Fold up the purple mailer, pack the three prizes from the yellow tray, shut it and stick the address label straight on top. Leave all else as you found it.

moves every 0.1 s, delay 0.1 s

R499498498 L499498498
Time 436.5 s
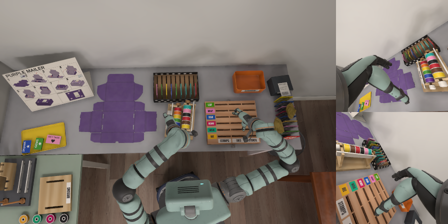C574 R591776317500600500460500591081t513490603i518589604m503590605e649777263 L503756307500600500540500409080t513510603i518411604m503410605e457723235

R500495498 L500495497
R500487497501500500500e501489497 L501487496501500500500e505489496
R500479496e502479494 L501479496e507479492
R501473495e502472494 L500472495e508475492
R500473496e501472496 L500474496e508478495
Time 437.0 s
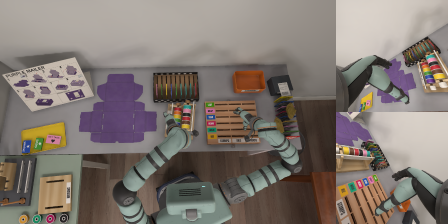C574 R592768316500600501460499591081t513490603i518589604m503590605e649769261 L504747306500600501540501409080t513510603i518411604m503410605e460715232

R499476498e501474496 L499478499e507480496
R499481500500500500500e502476495 L498482501e506481498
R499481501e502476495 L498481501e505481498
R499480500e502475495 L498481500e505481497
R499482499e501476495 L499483499e505482498
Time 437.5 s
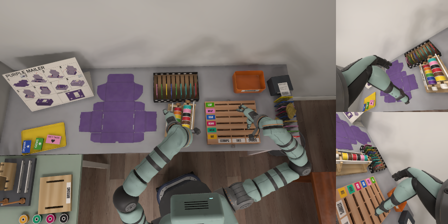C574 R591755316500600500460499591081t513490603i518589604m503590605e650754259 L504735307500600500540501409080t513510603i518411604m503410605e463703229

R498487499500500500500e502479496 L499488500e504484500
R498494500e501488498 L498495501e502491502
R499499500
hold
R499497500500500500500
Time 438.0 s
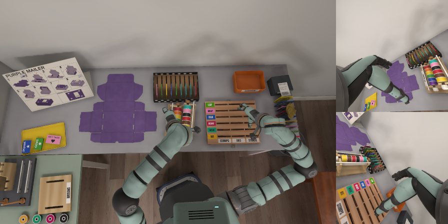C574 R591754317500600500460500591081t513490603i518589604m503590605e650749258 L503734307500600500540500409080t513510603i518411604m503410605e464699229

L500497498500500500500
hold
B501504498
B502512493
B503522488
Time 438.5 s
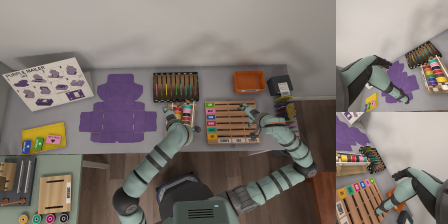C574 R591754316499600500461500592081t513490603i518589604m503590605e649748256 L503733307499600500539500408080t513510603i518411604m503410605e462699229

B504532483
R494496496 B506540478
L495498496 B508547474
B509553471
B510558468
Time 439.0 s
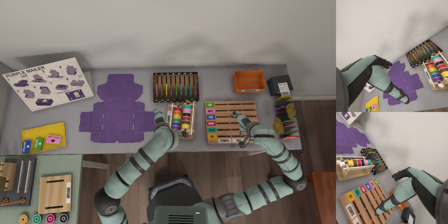C574 R578753305500600500469500595081t513490603i518589604m503590605e631748240 L490733304500600500531500405080t513510603i518411604m503410605e442699229

B511562466
B511565464
B511567463
B512566464
B511565465
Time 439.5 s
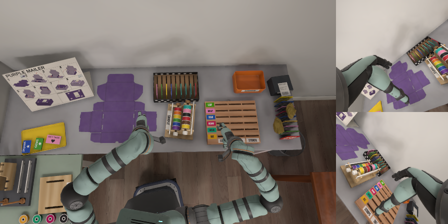C574 R558753290500600500482500598081t513490603i518589604m503590605e602748219 L470733301500600500518500402080t513510603i518411604m503410605e414699234

B510562466
B510557469
B509551472
B507545475
B506537479
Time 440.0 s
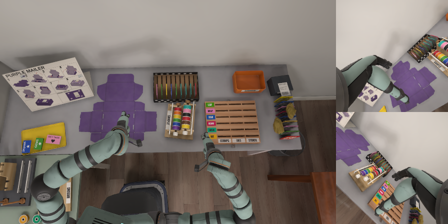C574 R539753280500600500494500600081t513490603i518589604m503590605e575749204 L453733301500600500506500400080t513510603i518411604m503410605e390699241

B505529484
B503520489
B501510494
hold
hold
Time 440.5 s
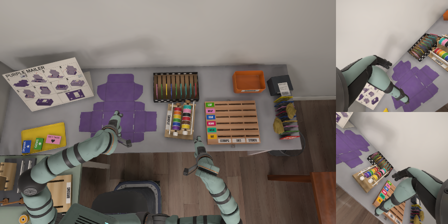C574 R533753277500600500497500600081t513490603i518589604m503590605e566749200 L448733302500600500503500400080t513510603i518411604m503410605e383699244

hold
hold
hold
hold
hold
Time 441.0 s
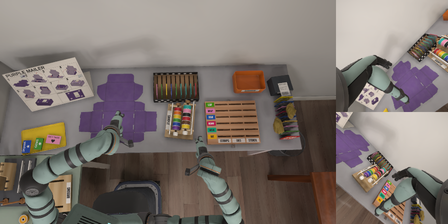C574 R534753277500600500497500600081t513490603i518589604m503590605e566748200 L449733302500600500503500400080t513510603i518411604m503410605e383699244

hold
hold
hold
R498499499
R500501501501500501500
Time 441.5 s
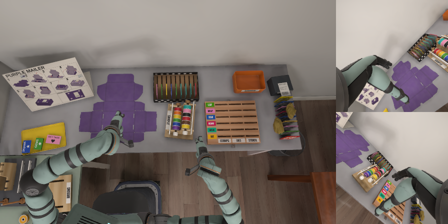C574 R534754277500600500497500600081t513490603i518589604m503590605e566749200 L449733302500600500503500400080t513510603i518411604m503410605e383699244

R504506505501499503500
R508513510502498505500e503517502
R510520516503498506500e504527506
R507527522504496508500e503531509
R501533528505494508500e501535514 Le502501501
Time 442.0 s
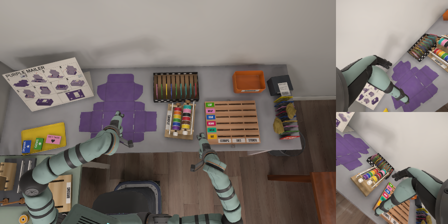C574 R538763285489599504493495600081t513490603i518589604m503590605e568759202 L449733302500600500503500400080t513510603i518411604m503410605e383699244

R492539535506492508500e498540521
R479543541507489507500e494541528
R465544544508486506500e489540535
R451541545509483504500e484537540
R439537543510481502500e479532544
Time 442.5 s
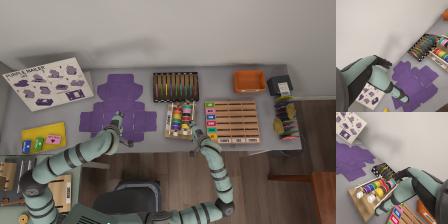C574 R523787309475596511471482594081t513490603i518589604m503590605e563779219 L449733302500600500503500400080t513510603i518411604m503410605e383699244

R429532538511480499500e476525545
R426525531511481497500e474518543
R429518523511482497500e474512539
R436513515510484497500e476507532
R448509508509487496500e480504526
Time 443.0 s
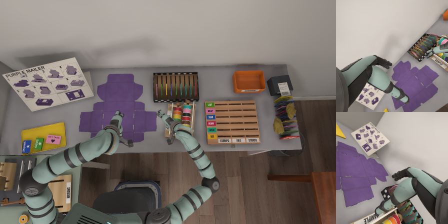C574 R486801325475595520440469574081t513490603i518589604m503590605e550787241 L449733302500600500503500400080t513510603i518411604m503410605e383699244

R463504504507490497500e485502518
R480502501504494499500e491502510
R493499500
R498498499
hold
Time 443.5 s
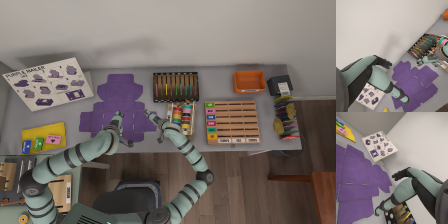C574 R475803327475594524432466565081t513490603i518589604m503590605e546788246 L449733302500600500503500400080t513510603i518411604m503410605e383699244

hold
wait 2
R499497498
R498496498
R498497498
hold
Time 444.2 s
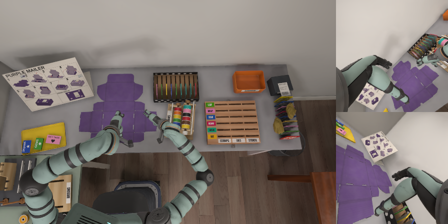C574 R475802326475594524432466565081t513490603i518589604m503590605e546787246 L449733302500600500503500400080t513510603i518411604m503410605e383699244

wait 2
L501500498499500499500
L506505497497501495500
L514512495494502490500e499508510
L522518493489502484500e499511512
L530521489484501478500e498516516
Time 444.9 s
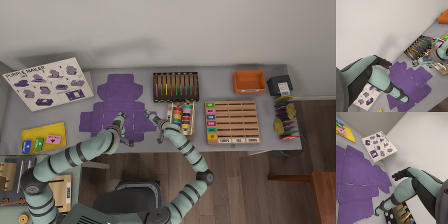C574 R475802326475594524432466565081t513490603i518589604m503590605e546787246 L456739300514598490500490401080t513510603i518411604m503410605e383702247

L537521484480499471500e496521521
L543517480474496465500e494527525
L546508478467493461500e493532526
L544497480460489457500e493536527
L539484487452484454500e490542527
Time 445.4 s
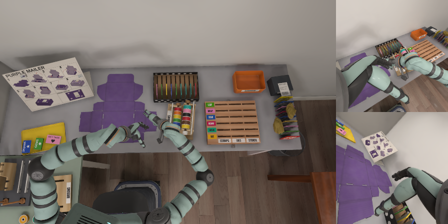C574 R475802327475594524432466565081t513490603i518589604m503590605e546787246 L480745290565561455489449415080t513510603i518411604m503410605e380716259

L529472500443478453500e488547526
L515466519435474453500e486552524
L498469541429472454500e487555521
L480482561423471457500e487558517
L464505574418471459500e485560512
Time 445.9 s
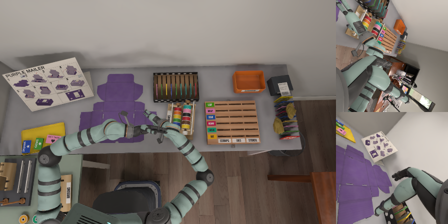C574 R475802326475594524432466565081t513490603i518589604m503590605e546787246 L489727302584446498446416493080t513510603i518411604m503410605e372742271

L451532579416471461500
L444560573416472464500
L440582559418473466500
L440596540421474469500e485558493
L443601521425476473500e485554488
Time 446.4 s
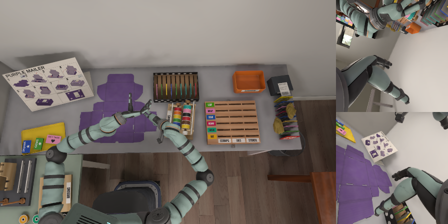C574 R475803326475594524432466565081t513490603i518589604m503590605e546787246 L460758343522499598403504522080t513510603i518411604m503410605e363774271

L442601507433477479500e485548485
L438598498441477487500e484541483
L436591490449480494500e485534483
L441578482456485498500e486528484
L451564476462489498500e489522486
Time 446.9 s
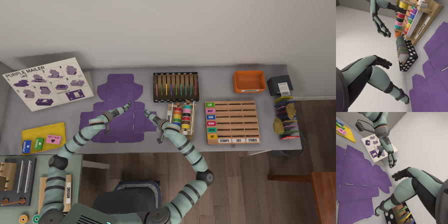C574 R475802326475594524432466565081t513490603i518589604m503590605e546787246 L426814343501588547412523458080t513510603i518411604m503410605e354796261

L462550474469492498500e491518488
L472534477477494499500e494512490
L481522482484496499500e497508494
L489511489491499499500e499504497
hold
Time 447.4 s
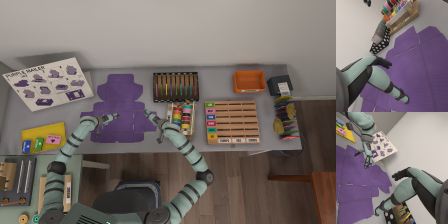C574 R475802326475594524432466565081t513490603i518589604m503590605e546787246 L410837330501600503418503442080t513510603i518411604m503410605e350803256

L499499499
hold
hold
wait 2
L499497498
hold
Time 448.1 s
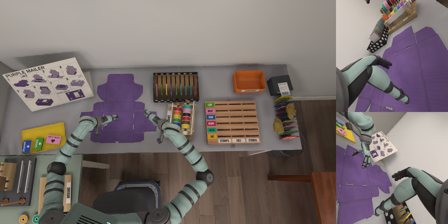C574 R475802326475594524432466565081t513490603i518589604m503590605e546787246 L409837329502600501418502442080t513510603i518411604m503410605e350802256

L499497498
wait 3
Lt500502499i500497499m500499500
Lt500508496i500491495m500494497
Lt499514492i500481489m500489494
Lt498517488i500483488m500483488
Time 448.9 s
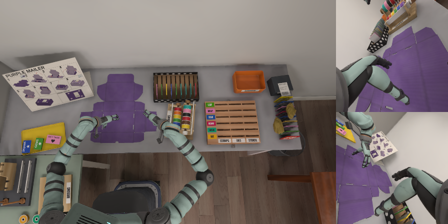C574 R475802326475594524432466565081t513490603i518589604m503590605e546787246 L409836329502600501418502442080t513515601i518407603m503408604e349802256

Lt498514490m500487491
Lt499508492i500492492m500491492
Lt500504496i500496495m500494495
Lt502502498
hold
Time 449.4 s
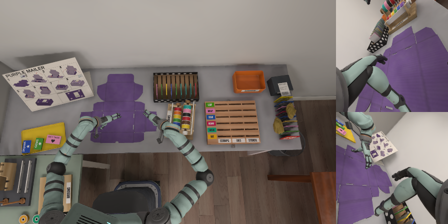C574 R475802326475594524432466565081t513490603i518589604m503590605e546787246 L409836329502600501418502442080t511531589i518390590m503391592e349802256

Rt500498500i500503499m500501500
Rt500492496i500509495m500506497
Rt499486492i500514492m500513493
Rt499483489i500517488m500517489
Rt500486489i500515489m500512491
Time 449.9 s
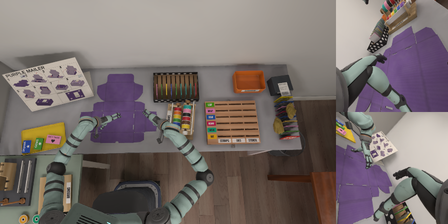C574 R475802326475594524432466565081t512475595i518603597m503603597e546787246 L409836329502600501418502442080t513531589i518390589m503389591e349802256

Ri500511490m500510491
Ri500505495
hold
L499500499
L500509499
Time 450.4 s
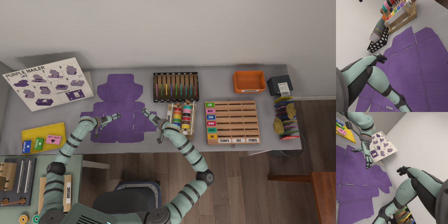C574 R475802326475594524432466565081t512469589i518610590m503611591e546787246 L409837329502600501418502442080t513531589i518390589m503389591e349802256

L500520499
L500526498500499500500
L500527498
L500522499500500500500
L500516499
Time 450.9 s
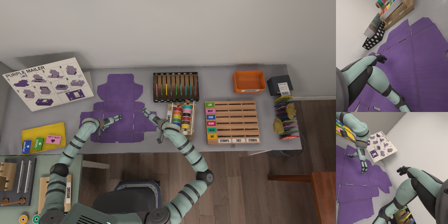C574 R475802326475594524432466565081t512469589i518610590m503611591e546787246 L410850329502600501419502442080t513531589i518390589m503389591e352807254

L499508499
L499505497t499499500
R498508501 L499505487t499499500
R497518501500501500500 L499504474
R496521500 L499504467t502500500m501502502
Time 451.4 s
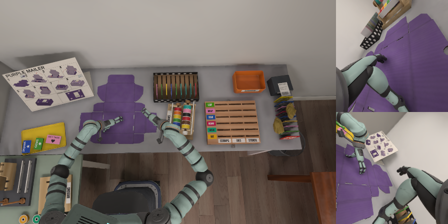C574 R475808327475594524433466566081t512469589i518610590m503611590e545790246 L410851322501600501419502442080t510531588i518390589m503387589e350810250

R496522500501501500500 L499504464i500500501m501503503
R497522500501502500500 L499504464t503500501
R497523500 L499504465499499500500t503500501m502504503
R497523501500501500500 L500504465t504500501
R497522501500501500500 L500504464i500501500
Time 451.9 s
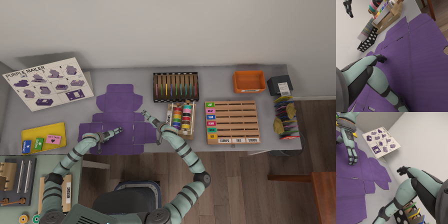C574 R473821327475594525434465567081t512469589i518610590m503611590e543797243 L410851304501600501419502441080t512532589i518389590m503387590e340815240

R496522500501502500500 L499504464m501505503
R497522500 L499504464t503499501e490511478
R497522500 L499504464m501505503e492511477
R497522500500501500500 L500504466m501506504
R497514500 L500503477499500500500
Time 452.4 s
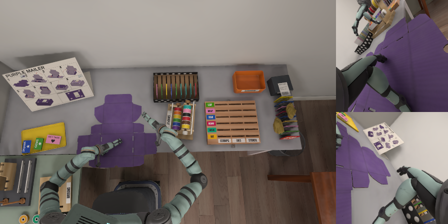C574 R472833328476593526436464568081t512469589i518610590m503611590e539804241 L410851288501600502419502441080t514532588i518390590m504388590e334820229

L499503490
Lt500499501
L499504498m501507504
Lt499499502
Lm500507504
R499505501 L499504498502500500500
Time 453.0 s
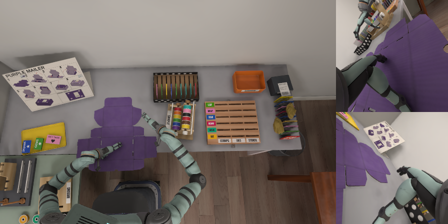C574 R471834328476593526436464568081t512469589i518610590m503611590e539805241 L410851285501600501419502441080t514531589i518390590m503388590e334820228

R498520504501499501500 L499504498509500500500m501508504
R497526504502498501500 L498503498515500500500t499498501
R497515502 L498503497518500500500
L499504497518500500500
L499503498518500500500
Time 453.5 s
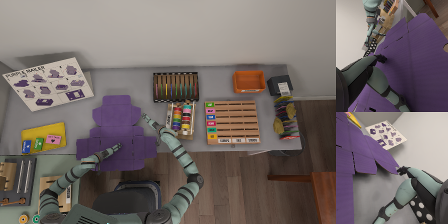C574 R471843329474593527435462567081t512469589i518610590m503611590e536809241 L411851285500596526419516443080t513532588i518390590m504390591e334825218

L499503499518500500500t499498502m500506503
L498503499519500500500
R495499502500497500500 L498503499516501500500m499505503
R485500505500490500500 L499504501509501500500t499498503
R477500509500484500500 Lm499504502
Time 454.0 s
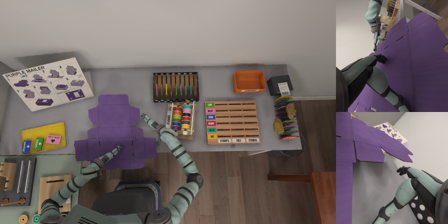C574 R468843330472593525431462562081t512469589i518610590m503611590e534808244 L411850285500586552419530450080t512532588i518390590m504391592e335829206

R474499511500482501500 L498504502t500498503
R474499510500482501500 L498504502500500499500m500503502
R474498510501482500500
R478498508501484501500 L498503503498500499500m500503502
R488499503500489502500 L498504504490500499500
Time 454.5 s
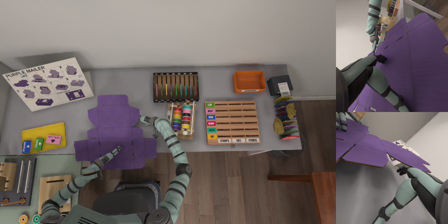C574 R454843335464592515415461535081t512469589i518610590m503611590e517806256 L410850285500586550419530449080t512531589i518390590m503390591e335829207

R496499499500493502500 L499504504484500499500m500503502
R499499499500494502500 L499505504482500499500m500503502
R500499499499494502500 L499505503481500500500t501499501
R500499499499494502500 L499506503480500500500
R500499499500494502500 L499506503480500500500
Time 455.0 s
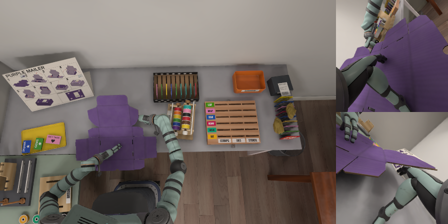C574 R453843334458590509413457524081t512469589i518610590m503611590e512805259 L410851285502598521420514442080t513531589i518390590m503390590e333824220

R499499498500494502500 L499507502480500501500m500503504
R500495494499494502500 L499507501485500502500
R502487485497492501500 L499506499497499506500
R503482477496491501500i501500499 L500506498507499510500t499499501
R503481473496491500500 L500505498511499511500m500503504
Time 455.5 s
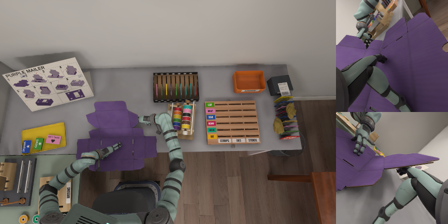C574 R453839328454589500412455514081t512469589i517610590m503611590e514804259 L410851285496599509420502440080t513531589i518390590m504389590e334821227

R503482472497491499500 L500505499512499510500
R503485470498492499500i501502498 L499505500512499510500
R502488470499494498500 L499504499512499511500
R502490469501497497500 L499504500512499511500t501500500
R503493467503499496500 L498504500510499509500
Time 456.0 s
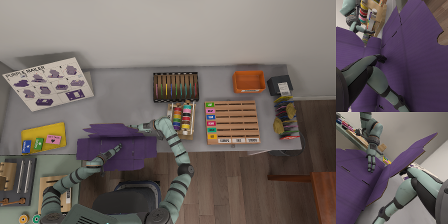C574 R455832312459591493409459504081t512469589i517609589m503611590e526805252 L410851286479592533420504440080t511531589i517389589m504389592e338825223

R503497466503500496500i502502499e525501480 L498504500505499506500t502500500
R503501467504501496500 L498503500i501502502m500504502
R502504468504501497500 Lt503500500
R501504473503500498500i503501500 Li502503503m500504501
R501502485502499499500 Lt504500500
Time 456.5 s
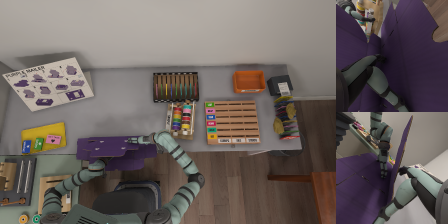C574 R457834295466594501406466504081t512469589i516611589m503611590e538807240 L410851286475589538420503440080t511531589i517388588m503390592e338826222

hold
R499499499i503500500 Lt504500500m501501500
R502495506499500499500i504500500 Lt505500500i502504503
R509488523498500498500 Li502504504
R516483537497500497500i503499501 Li502505504m500499499
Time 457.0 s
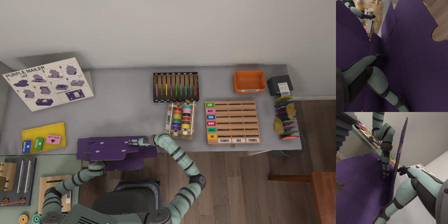C574 R459832299467595500406467504081t512469589i519612588m503611590e538804243 L410851286475589537420503440080t512531589i518388589m504392592e339826222

R519482542496501496500 Lm500498499
R518485536496504495500i500498502
R515492523499509495500i499498501 Lt505500500m500498499
R513497513501514495500 Li501505503
R513500508502516496500i499499500 Lt506500501
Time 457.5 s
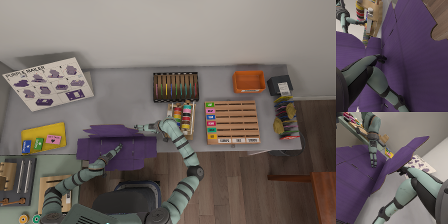C574 R468826315475597499405476518081t512469589i519609590m503611590e536796251 L410851286475589537420502440080t512531588i518389589m504390591e339826222

R512503506502517496500i499500500 Li501506504
R510504504502517496500
R509506503501516495500i499501500
R506508503499516495500
R503511501497515495500 Lt506500500
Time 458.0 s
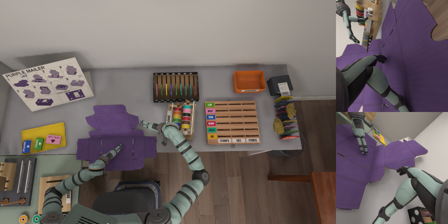C574 R474830318484599507413483547081t512469589i518610590m503611590e542795246 L410851286474589537420502440080t512531589i518389589m504389591e339826222

R498515499494513494500
R494519498491513494500 Lt507500501i502506505
R490521497490513494500
R490517496492510495500
R495508497496505497500 Li501507504
